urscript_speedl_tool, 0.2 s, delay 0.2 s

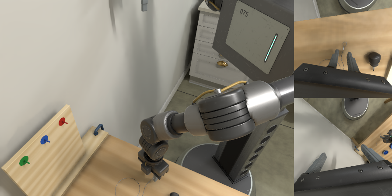R -35 368 887, 0 100 0, 44 0 -90, 110. L 24 831 412, 0 100 0, 69 0 -73, 26. Camera 869, 0 71 70, 100 0 0

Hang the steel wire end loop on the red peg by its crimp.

speedl(in_tool([0.000, 0.000, 0.000, 0.00, 0.00, 0.00]), a=5) # right
rq_move(0) # right
speedl(in_tool([0.000, 0.001, 0.012, 0.00, 0.00, 0.00]), a=5) # left
rq_move(194) # left
